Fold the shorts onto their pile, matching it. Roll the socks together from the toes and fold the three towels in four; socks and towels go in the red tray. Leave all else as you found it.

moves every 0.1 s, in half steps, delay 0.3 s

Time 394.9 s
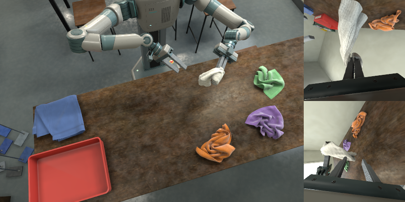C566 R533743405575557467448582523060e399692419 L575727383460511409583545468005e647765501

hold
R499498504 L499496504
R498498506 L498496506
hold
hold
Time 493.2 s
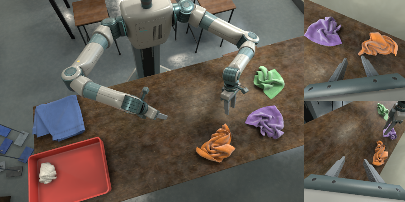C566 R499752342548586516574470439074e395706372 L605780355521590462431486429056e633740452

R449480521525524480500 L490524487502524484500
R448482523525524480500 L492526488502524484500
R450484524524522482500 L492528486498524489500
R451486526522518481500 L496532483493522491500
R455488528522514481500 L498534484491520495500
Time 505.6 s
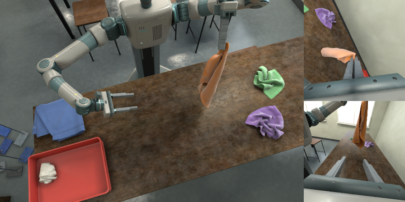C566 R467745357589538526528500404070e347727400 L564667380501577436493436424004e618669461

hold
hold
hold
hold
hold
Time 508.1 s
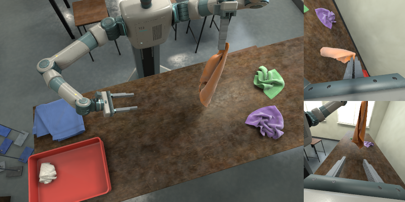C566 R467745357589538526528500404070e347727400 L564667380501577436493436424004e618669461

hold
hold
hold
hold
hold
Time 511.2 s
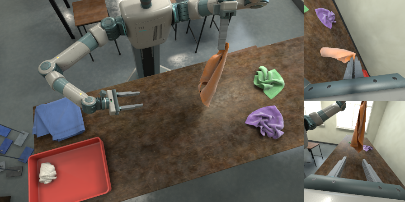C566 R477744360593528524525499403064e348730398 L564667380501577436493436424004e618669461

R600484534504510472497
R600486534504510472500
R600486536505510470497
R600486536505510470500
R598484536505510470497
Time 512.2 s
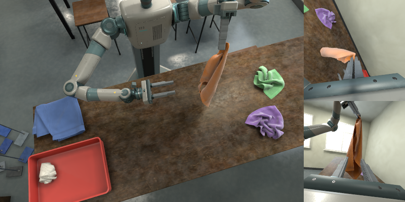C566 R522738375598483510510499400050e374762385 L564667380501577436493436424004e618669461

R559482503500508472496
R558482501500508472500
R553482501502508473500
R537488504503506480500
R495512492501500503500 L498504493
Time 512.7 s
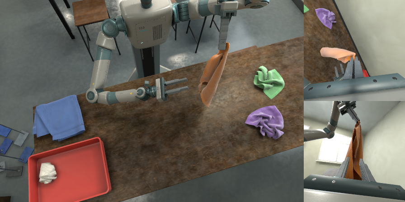C566 R539734378592461504504499400040e398788388 L564667381501577436493436424004e618669461

hold
hold
hold
hold
R494494498 B500500500
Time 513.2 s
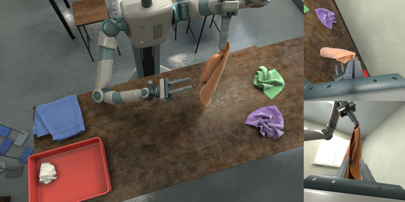C566 R543732377590457503501497400040e404793390 L565668381501577436493436424004e618669461

R496488499
R497482501
R499480504
hold
hold
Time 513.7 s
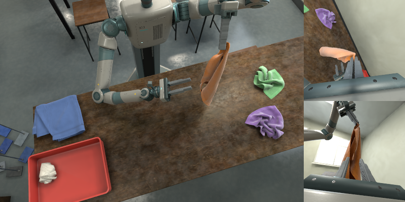C566 R542732377590457503502497400040e404792390 L565667380501577436493436424004e618668461

hold
hold
hold
hold
hold
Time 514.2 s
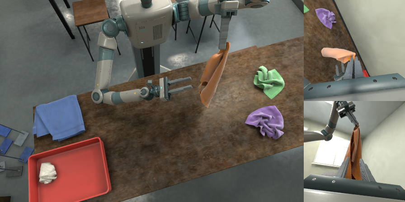C566 R542729377590457503501497400040e403790388 L565667381501577436493436424004e618668462

hold
hold
hold
hold
hold
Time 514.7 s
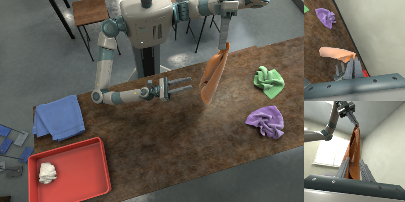C566 R542729377590457503501497400040e404790388 L565667381501577436493436424004e618668462

hold
hold
Re496490494
hold
hold
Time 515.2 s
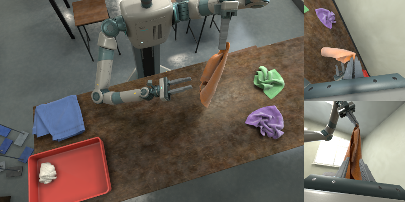C566 R542730377590457503501497400040e404790388 L565667381501577436493436424004e618668462

Re497490492
hold
Re495486492
hold
Re495484492
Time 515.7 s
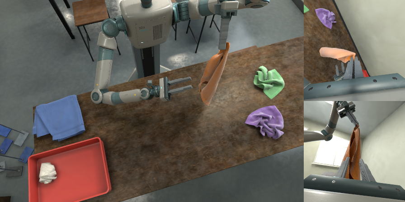C566 R542730377590457503502497400040e403788387 L565667381501577436493436424004e618668462

hold
Re495484492
hold
Re494480489
hold
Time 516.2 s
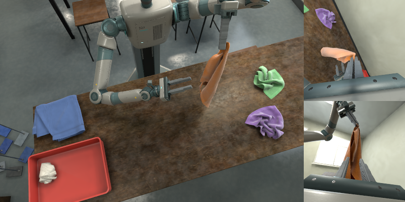C566 R542729377590457503501497400040e402786386 L565667381501577436493436424004e618668462

Re492476486
hold
hold
hold
hold
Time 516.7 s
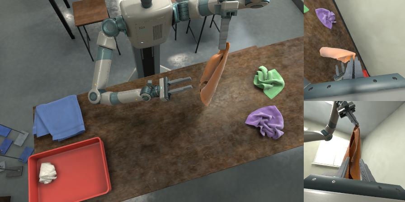C566 R542730377590457503502497400040e400783384 L565667381501577436493436424004e618668462

hold
hold
hold
hold
hold
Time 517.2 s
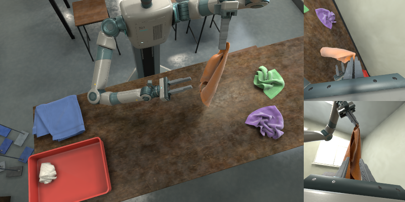C566 R542730377590457503502497400040e400782384 L565667381501577436493436424004e618668462

R499494502 L499496504
R499484502e501484498 L499486504e500488496
R499470504e501468498 L499470504e500474496
R497456503e499454497 L497454503e500458496
R497444503e501446496 L497444503e495450496
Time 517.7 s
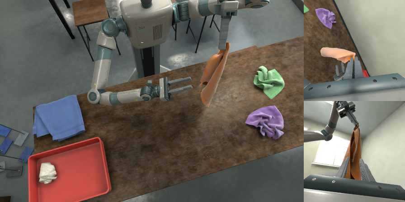C566 R542729377590457503502497400040e400782384 L565667381501577436493436424004e618668462

R497438503e501444496 L497438503e493446495
R499442504e501444496 L499442504e495448496
R499448504e501446498 L499446502e500452496
R499446502e501446498 L499448502e500452496
R499446502e501446498 L499448502e500452496
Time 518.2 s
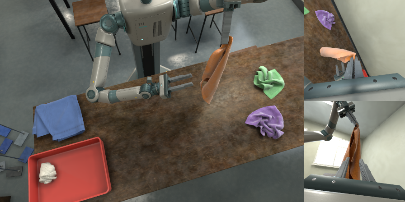C566 R542720377590457503502497400040e400773384 L565657381501577436493436424004e618659462

R499448502e501446498 L499448504e499452497
R499448504e501446498 L497448503e499452497
R499448504e499446497 L497448503e499452497
R499450504e499446497 L497450503e500454496
R499452504e499446497 L499450504e500454496
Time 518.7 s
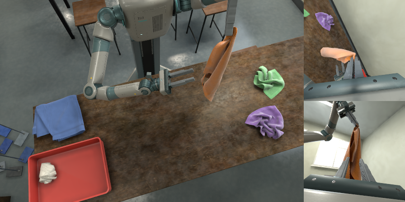C566 R542708376590457503502497400040e400762384 L565646381501577436493436424004e618648462

R497454501e498448499 L499454504e501456496
R497464501e496450500 L499464502e505460498
R499478502e498466499 L499478504
R499492504e498484499
Re501496498
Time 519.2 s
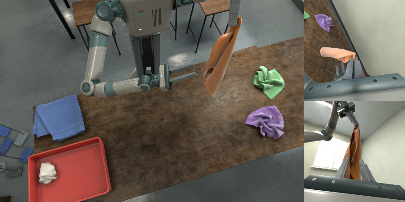C566 R542698377590457503502497400040e400750384 L565636381501577436493436424004e618636462

L497496501
hold
hold
hold
hold
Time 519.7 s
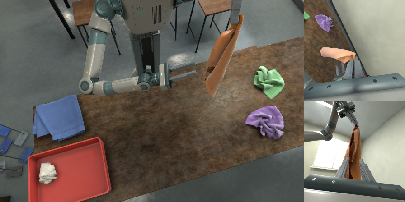C566 R542695376590457503502497400040e400747384 L565632381501577436493436424004e619633462

hold
hold
hold
hold
hold
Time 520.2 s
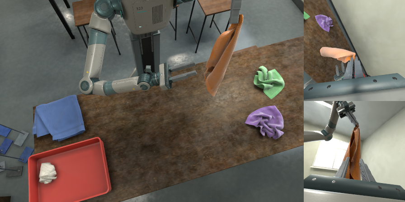C566 R542695377590457503502497400040e400747384 L565632381501577436493436424004e618633462

hold
hold
hold
hold
hold
hold
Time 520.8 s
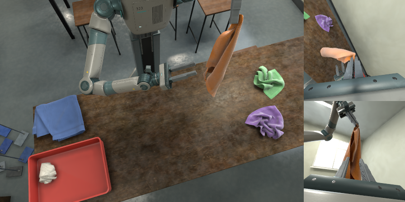C566 R542695377590457503502497400040e400747384 L565632381501577436493436424004e618633462

hold
hold
hold
hold
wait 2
R510496506502500501500
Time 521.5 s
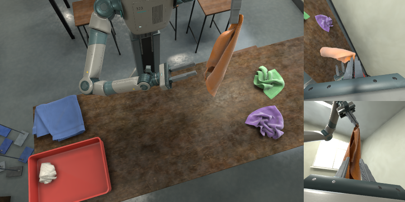C566 R542695377590457503502497400040e400747384 L565632381501577436493436424004e618633462

R524496509
R534496513503500503500
R535496514503500503497
R534496513503500503500
R532496510
R535490509
R538484506502500501497 L497498503
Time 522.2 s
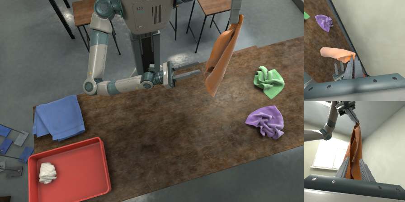C566 R547694378591458502502499400037e406750384 L565632381501577436493436424004e618633462

R541478505
R540478502
R527486502
hold
hold
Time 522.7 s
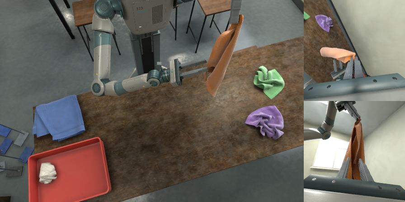C566 R556692379591459502502500400034e417752384 L565632381501577436493436424004e618633462

hold
hold
R497496503
hold
hold
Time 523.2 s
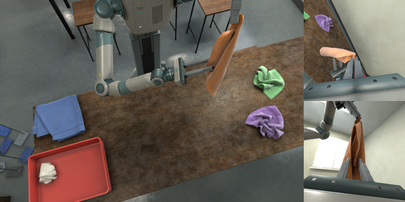C566 R560691379591459502502500400034e421752384 L565632381501577436493436424004e618633462

hold
hold
hold
hold
hold
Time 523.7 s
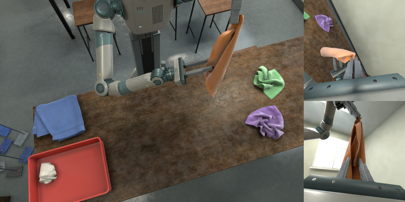C566 R560690379591459502502500400034e421752384 L565632381501577436493436424004e618633462

hold
hold
hold
hold
hold
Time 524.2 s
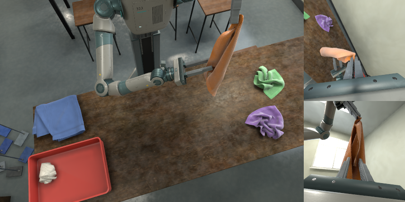C566 R560690379591459502502500400034e421752384 L565632381501577436493436424004e618633462

hold
hold
hold
hold
hold
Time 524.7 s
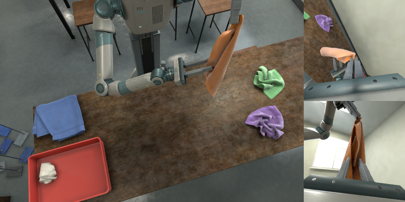C566 R560690379591459502502500400034e421752384 L565632381501577436493436424004e618633462

hold
hold
hold
hold
R497498501498500499482
